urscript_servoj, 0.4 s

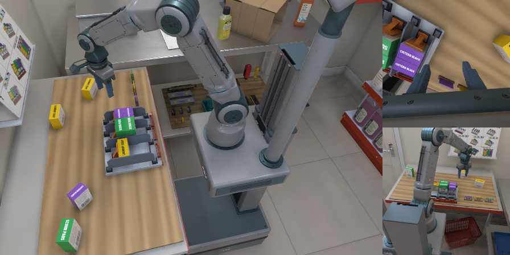R joints 7 24 -26 103 12 56 -72, 491 -221 165, 0 0 -100, 56 -83 -1, 56. Torso joints 531. Base. Camera 379 640 918, -18 -62 -77, -97 23 4
servoj([0.1192, 0.4170, -0.4512, 1.8004, 0.2167, 0.9788, -1.2559])
rq_move(124)
set_torso([0.531])
set_base([0.000, 0.000, 0.0000])

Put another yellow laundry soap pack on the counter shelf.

servoj([0.3786, 0.6621, -0.3202, 1.4439, 0.2190, 1.0746, -1.7694])
set_base([0.000, 0.000, -0.0002])
